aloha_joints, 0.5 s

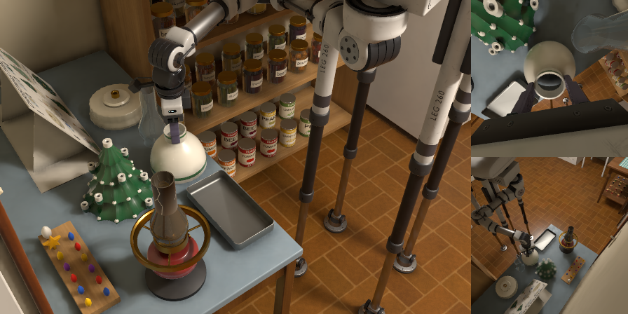R joints 111 90 -96 115 -93 84 -132, 505 -354 876, 0 0 -100, -68 -73 0, 57. Torso joints 660. Camera 1197 402 1774, -56 -45 -70, -63 78 0
[1.933, 1.572, -1.680, 2.014, -1.616, 1.471, -2.311, 0.52, 0.660]

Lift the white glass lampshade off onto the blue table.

[1.931, 1.565, -1.694, 2.011, -1.629, 1.463, -2.310, 0.46, 0.660]
